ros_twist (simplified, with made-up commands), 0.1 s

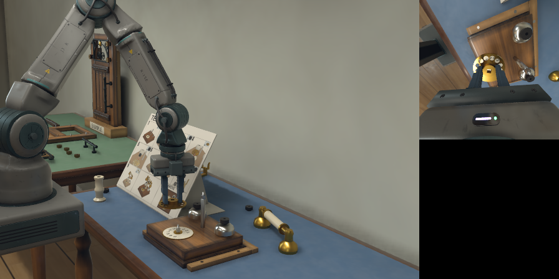R 419 -129 136, 0 0 -100, 96 -29 0, 29. Base. Camera -276 -1235 606, 58 78 -23, 81 -59 2

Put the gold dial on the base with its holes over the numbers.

twist: {linear: {x: 0.007, y: -0.084, z: -0.085}, angular: {x: 0.00, y: -0.02, z: 1.25}}
gripper: {position: 0.000}
cmd_vel: {linear: {x: 0.000, y: 0.000}, angular: {z: 0.00}}
